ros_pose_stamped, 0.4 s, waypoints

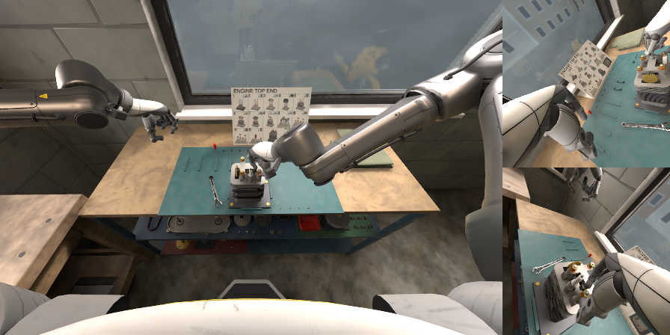R 495 -28 209, 3 0 -100, 77 64 3, 10, tips 17 32 122, 18 70 124, 7 47 80, -11 44 71. L 581 287 297, 0 0 -100, -81 58 0, 13, tips 16 -30 123, 18 -72 124, 7 -47 80, -11 -44 71. Base. Head 0 50. Camera 133 1 667, 64 0 -77, 0 -100 0
right_pose: {position: {x: 0.4950, y: -0.0282, z: 0.2094}, orientation: {x: 0.422, y: 0.906, z: 0.008, w: 0.013}}
right_gripper: {position: 0.0100}
right_thumb: {thumb_x: 0.0166, thumb_y: 0.0322, thumb_z: 0.1223}
right_index: {index_x: 0.0181, index_y: 0.0698, index_z: 0.1240}
right_middle: {middle_x: 0.0066, middle_y: 0.0470, middle_z: 0.0803}
right_ring: {ring_x: -0.0107, ring_y: 0.0435, ring_z: 0.0711}
left_pose: {position: {x: 0.5810, y: 0.2873, z: 0.2967}, orientation: {x: 0.457, y: -0.889, z: 0.000, w: 0.002}}
left_gripper: {position: 0.0135}
left_thumb: {thumb_x: 0.0162, thumb_y: -0.0296, thumb_z: 0.1226}
left_index: {index_x: 0.0179, index_y: -0.0717, index_z: 0.1240}
left_middle: {middle_x: 0.0071, middle_y: -0.0468, middle_z: 0.0796}
left_ring: {ring_x: -0.0109, ring_y: -0.0436, ring_z: 0.0712}
base: {forward: 0.0000, left: 0.0000, turn_left: 0.000}
head: {pan: -0.002, tilt: 0.873}

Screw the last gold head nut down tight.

right_pose: {position: {x: 0.4951, y: -0.0282, z: 0.2107}, orientation: {x: 0.329, y: 0.944, z: 0.017, w: 0.008}}
right_gripper: {position: 0.0047}
right_thumb: {thumb_x: 0.0177, thumb_y: 0.0372, thumb_z: 0.1223}
right_index: {index_x: 0.0191, index_y: 0.0649, index_z: 0.1240}
right_middle: {middle_x: 0.0062, middle_y: 0.0473, middle_z: 0.0804}
right_ring: {ring_x: -0.0107, ring_y: 0.0432, ring_z: 0.0704}
left_pose: {position: {x: 0.5808, y: 0.2870, z: 0.2967}, orientation: {x: 0.458, y: -0.889, z: -0.001, w: 0.002}}
left_gripper: {position: 0.0129}
left_thumb: {thumb_x: 0.0163, thumb_y: -0.0295, thumb_z: 0.1226}
left_index: {index_x: 0.0179, index_y: -0.0715, index_z: 0.1239}
left_middle: {middle_x: 0.0071, middle_y: -0.0468, middle_z: 0.0797}
base: {forward: 0.0000, left: -0.0001, turn_left: 0.000}
